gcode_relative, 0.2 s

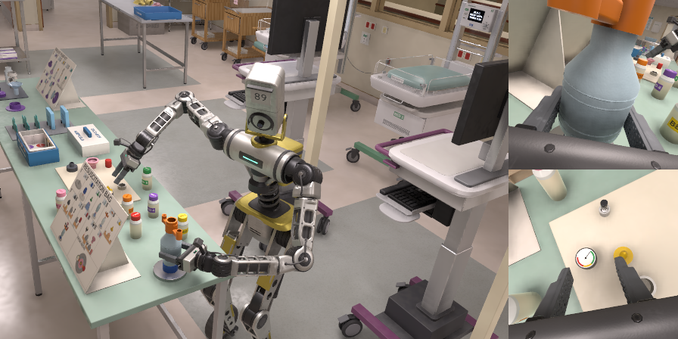R 355 -515 106, 51 -28 -81, -48 -88 0, 55. L 504 -6 94, 24 -97 -9, -97 -24 0, 70. Base. Camera 1434 1037 1159, -70 -54 -46, -65 76 10

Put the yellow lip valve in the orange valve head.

T1 G91 G1 X-10.7 Y-31.2 Z-17.8 A0.1 B0.0 C-3.7 S54.8
T2 G91 G1 X0.0 Y0.0 Z0.0 A0.0 B0.0 C0.0 S60.4
